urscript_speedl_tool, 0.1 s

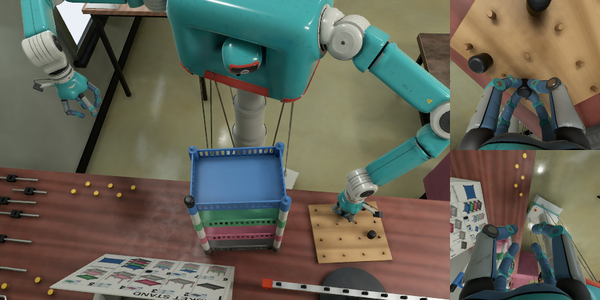R -433 754 626, 14 99 -7, 69 -5 73, 35, tips 0 -24 123, 24 0 123, 0 24 123, -24 0 123. L 347 1136 453, 0 100 0, 10 0 -100, 17, tips 0 14 121, 15 0 122, 0 -16 122, -15 0 122. Base. Camera 1168, -5 85 53, 100 6 0

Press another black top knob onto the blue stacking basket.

speedl(in_tool([0.000, 0.000, 0.000, 0.00, 0.00, 0.00]), a=5) # right
rq_move(185) # right
set_thumb([0.000, 0.000, 0.000]) # right
set_index([0.000, 0.000, 0.000]) # right
set_middle([0.000, 0.000, 0.000]) # right
set_ring([0.000, 0.000, 0.000]) # right
speedl(in_tool([0.000, 0.000, 0.000, 0.00, 0.00, 0.00]), a=5) # left
rq_move(251) # left
set_thumb([0.000, 0.000, 0.000]) # left
set_index([0.000, 0.000, 0.000]) # left
set_middle([0.000, 0.000, 0.000]) # left
set_ring([0.000, 0.000, 0.000]) # left
set_base([0.000, 0.000, 0.00])
